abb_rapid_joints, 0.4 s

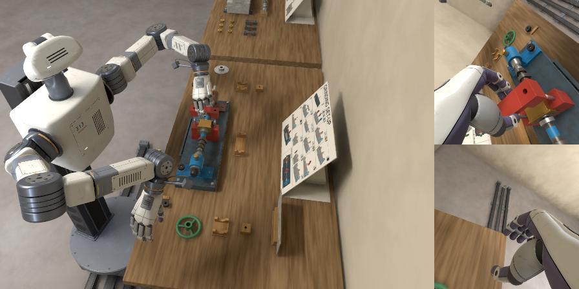R joints 122 28 -123 107 -81 102 -23, 493 -209 166, 1 0 -100, 1 -100 0, 56, tips 15 11 124, 21 83 126, 4 83 125, -12 83 122, -27 85 109. L joints 103 90 -88 122 115 -68 -48, 420 323 203, 23 7 -97, -26 96 0, 30, tips 16 -24 124, 24 -68 125, 7 -68 125, -10 -42 56, -22 -41 51. Torso joints 636. Base. Camera 886 -631 1145, -27 62 -74, 92 39 0
T_ROB_R: MoveAbsJ [122.3,28.4,-122.7,107.1,-81.4,102.0,-23.1], vmax, fine, tool0;
T_ROB_R: g_MoveTo 56.5;
T_ROB_R: Set_thumb [15.0,11.3,124.3];
T_ROB_R: Set_index [20.7,82.8,125.7];
T_ROB_R: Set_middle [4.0,82.7,125.2];
T_ROB_R: Set_ring [-12.1,83.3,122.1];
T_ROB_R: Set_little [-27.4,85.0,108.9];
T_ROB_L: MoveAbsJ [103.3,90.1,-88.0,121.7,114.5,-67.5,-48.4], vmax, fine, tool0;
T_ROB_L: g_MoveTo 29.6;
T_ROB_L: Set_thumb [16.0,-23.8,124.0];
T_ROB_L: Set_index [23.9,-68.4,124.7];
T_ROB_L: Set_middle [6.9,-68.4,124.9];
T_ROB_L: Set_ring [-10.0,-42.2,56.2];
T_ROB_L: Set_little [-21.8,-41.1,51.2];
Set_torso [636.3];
Set_base [0.0,0.0,0.0];

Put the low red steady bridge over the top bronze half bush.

T_ROB_R: Set_thumb [15.1,11.4,124.3];
T_ROB_R: Set_index [20.7,83.3,125.2];
T_ROB_R: Set_middle [3.9,82.7,125.1];
T_ROB_R: Set_ring [-12.1,83.4,122.1];
T_ROB_R: Set_little [-27.2,84.8,109.0];
T_ROB_L: MoveAbsJ [101.1,91.5,-89.4,123.2,112.7,-64.2,-50.5], vmax, fine, tool0;
T_ROB_L: g_MoveTo 14.8;
T_ROB_L: Set_thumb [17.8,-46.2,117.9];
T_ROB_L: Set_index [22.6,-58.5,122.0];
T_ROB_L: Set_middle [6.2,-57.5,120.9];
T_ROB_L: Set_ring [-10.1,-42.4,56.1];
T_ROB_L: Set_little [-21.6,-41.6,51.2];
